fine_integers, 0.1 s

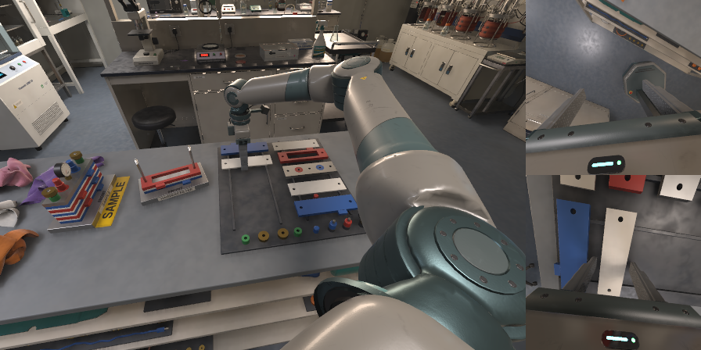R 661 -472 29, 0 0 -100, -83 56 0, 73. L 385 377 381, -1 -1 -100, 0 -100 1, 128. Base. Head -43 42. Camera 116 -57 577, 54 -51 -68, -69 -73 0
66051,-47204,2867,14719,-27730,-14,7320,38503,37734,38067,31366,12,-92,12800,0,0,0,-7559,7393

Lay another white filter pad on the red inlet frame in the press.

66073,-47167,2861,14710,-27721,-23,4320,38503,37737,38050,31371,13,-92,12800,-2,-1,-3,-7539,7386
